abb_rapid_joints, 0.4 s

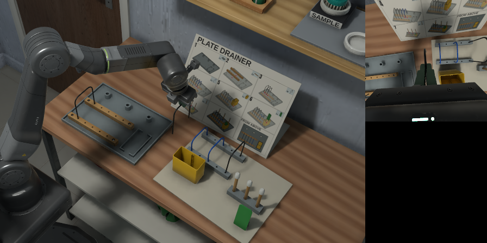R joints 29 33 70 12 61 -30, 567 -310 244, 33 2 -94, -6 -100 -4, 3. Torso joints 482. Base. Camera -339 -870 1429, 54 33 -77, 56 -83 4
MoveAbsJ [29.0,33.2,70.1,11.6,60.6,-29.7], vmax, fine, tool0;
g_MoveTo 2.7;
Set_torso [482.3];
Set_base [0.0,0.0,0.0];

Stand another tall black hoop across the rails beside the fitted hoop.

MoveAbsJ [19.6,24.6,84.5,8.4,53.5,-21.0], vmax, fine, tool0;
g_MoveTo 0.0;
Set_base [-0.1,0.2,0.0];
